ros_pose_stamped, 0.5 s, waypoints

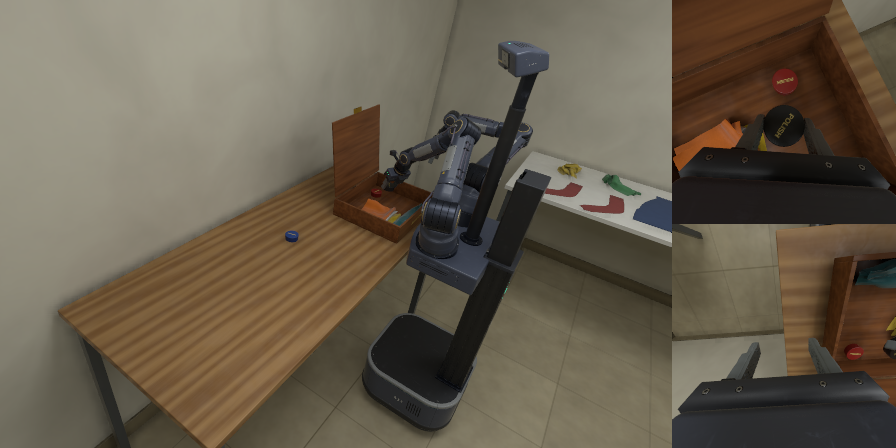R 346 -465 200, 16 0 -99, -1 100 0, 69. L 440 -189 114, 39 -23 -89, -50 -87 0, 54. Base. Camera -248 1440 1006, 42 -72 -55, -82 -56 11
right_pose: {position: {x: 0.3457, y: -0.4652, z: 0.1999}, orientation: {x: -0.005, y: 0.997, z: 0.001, w: 0.081}}
right_gripper: {position: 0.0693}
left_pose: {position: {x: 0.4398, y: -0.1892, z: 0.1137}, orientation: {x: 0.940, y: -0.249, z: 0.226, w: 0.061}}
left_gripper: {position: 0.0545}
base: {forward: 0.0000, left: 0.0000, turn_left: 0.000}

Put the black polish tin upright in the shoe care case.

right_pose: {position: {x: 0.3339, y: -0.4740, z: 0.2020}, orientation: {x: -0.005, y: 0.997, z: 0.001, w: 0.072}}
left_pose: {position: {x: 0.4437, y: -0.2187, z: 0.0754}, orientation: {x: 0.936, y: -0.262, z: 0.228, w: 0.062}}
left_gripper: {position: 0.0495}
base: {forward: 0.0000, left: -0.0001, turn_left: 0.000}
